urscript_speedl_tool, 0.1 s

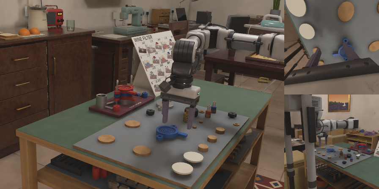R 134 400 986, 0 100 1, -89 -1 46, 72. Base. Camera 497, 2 31 95, 100 -6 0

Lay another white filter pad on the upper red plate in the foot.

speedl(in_tool([0.140, -0.192, 0.047, -0.02, 0.02, 0.14]), a=5)
rq_move(88)
set_base([0.000, 0.000, 0.00])
